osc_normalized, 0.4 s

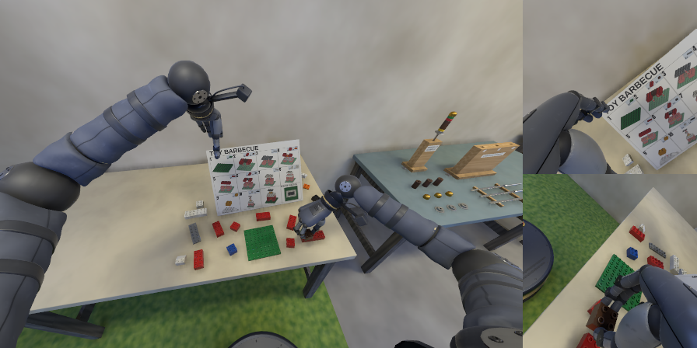R 438 -222 103, -1 0 -100, -14 99 0, 26, tips 16 26 124, 23 67 125, 6 67 125, -10 41 58, -21 40 53. L 608 58 395, 0 0 -100, -100 0 0, 96, tips 15 12 123, 21 -106 124, 4 -106 125, -13 -107 122, -28 -104 102. Base. Head -8 41. Camera 134 -11 679, 74 -10 -66, -13 -99 0

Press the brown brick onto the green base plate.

[0.215, 0.616, -0.097, 0.004, -0.007, -0.074, 0.78, 0.000, 0.000, 0.000, 0.000, 0.000, 0.000, 0.000, 0.000, 0.000, -0.006, 0.005, -0.002, 0.000, 0.000, 0.000, 0.000, 0.000, 0.000, 0.000, 0.000, 0.000, -1.00, 0.000, 0.000, 0.000, 0.000, 0.000, 0.000, 0.000, 0.000, 0.000, 0.000, 0.000, 0.000, 0.000, 0.000, 0.000, 0.000, 0.000, 0.000, 0.000, 0.000]
